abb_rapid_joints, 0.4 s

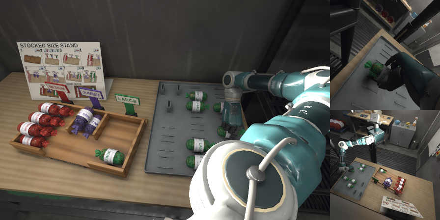R joints 93 112 -124 80 109 -93 -157, 98 -576 871, -1 0 -100, -52 86 0, 32, tips 15 14 124, 15 78 125, 6 44 67, -10 40 59, -21 39 53. Torso joints 750. Base. Head -55 48. Camera 95 -72 1470, 38 -54 -75, -82 -57 0
MoveAbsJ [93.1,112.2,-124.5,80.4,109.3,-92.9,-157.5], vmax, fine, tool0;
g_MoveTo 32.0;
Set_thumb [15.0,14.1,124.3];
Set_index [15.2,78.5,125.5];
Set_middle [6.3,43.8,66.6];
Set_ring [-9.6,40.2,59.0];
Set_little [-21.0,39.3,53.4];
Set_torso [750.3];
Set_base [0.0,0.0,0.0];
Set_head [-55.0,48.0];

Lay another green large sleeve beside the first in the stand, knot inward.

MoveAbsJ [94.3,114.3,-114.4,82.4,111.0,-98.7,-144.6], vmax, fine, tool0;
g_MoveTo 17.0;
Set_thumb [16.0,32.4,121.3];
Set_index [16.2,60.6,122.6];
Set_middle [6.3,44.8,62.9];
Set_ring [-10.6,42.0,56.4];
Set_little [-21.0,40.2,52.0];
Set_torso [752.0];
Set_base [0.0,-0.1,0.0];
Set_head [-54.9,48.0];
